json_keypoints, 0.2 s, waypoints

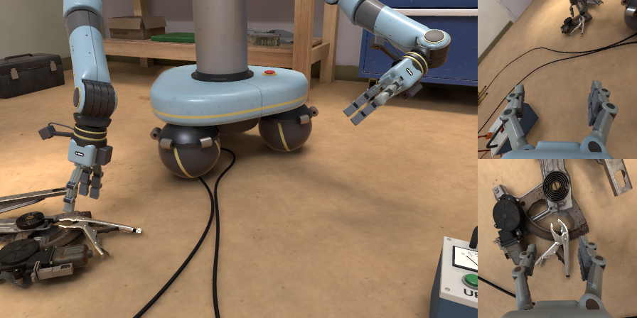R 255 -509 91, -6 -30 -95, -79 60 -14, 73. L 527 42 265, -2 -88 -48, -80 30 -52, 104. Camera 1051 -584 502, -78 47 -41, 53 85 -2
{"right": {"points": [261.6, -473.4, 205.0, 291.4, -537.0, 97.1, 217.8, -481.3, 84.2]}, "left": {"points": [529.3, 147.4, 322.1, 477.8, 60.7, 232.3, 576.5, 23.5, 296.7]}}

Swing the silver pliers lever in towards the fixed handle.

{"right": {"points": [278.5, -480.4, 156.3, 287.1, -532.2, 41.5, 224.9, -484.6, 42.1]}, "left": {"points": [528.5, 147.0, 322.4, 476.9, 60.6, 232.5, 575.6, 23.1, 296.9]}}
